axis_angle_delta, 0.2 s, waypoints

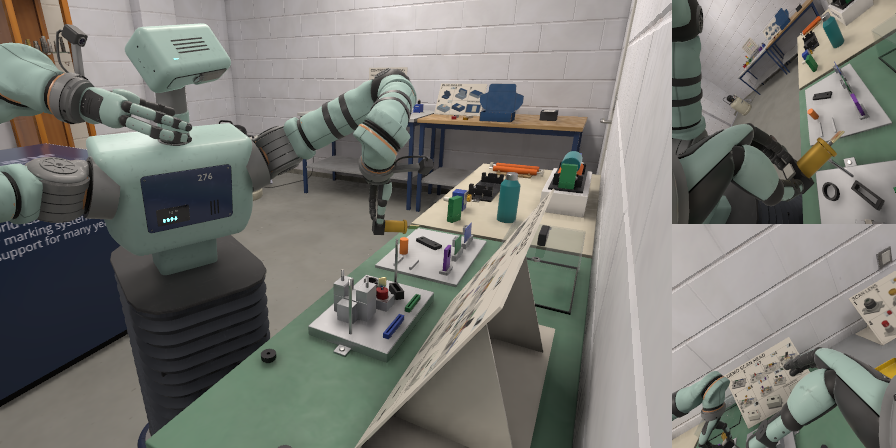R 400 -76 399, 3 95 -30, 98 -8 -16, 81, tips 13 -10 103, 18 89 104, 3 90 105. L 415 284 181, 0 0 -100, 84 -54 0, 23, tips 11 -21 104, 16 -56 106, 3 -56 105. Base. Camera 1022 -229 469, -78 52 -36, 56 83 -2

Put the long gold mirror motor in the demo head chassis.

right position: 0.0 0.0 0.0
left position: 0.6 -1.3 0.1; rotation: 0.00 0.01 1.00 5.5; gripper: 0.9; thumb: 0.2 -2.6 -1.0; index: 0.0 1.8 -0.6; middle: 0.1 0.9 -0.3
